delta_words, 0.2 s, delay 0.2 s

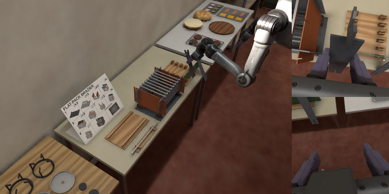R 753 1100 1770, -34 92 20, 49 0 87, 94. L 328 1124 1559, -43 87 25, 57 5 82, 43. Base. Camera 1389, 0 69 72, 100 0 0

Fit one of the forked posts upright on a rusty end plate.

R right 0 L left 59 up 78 near 19 tipaway 4 tipleft 5 close 10
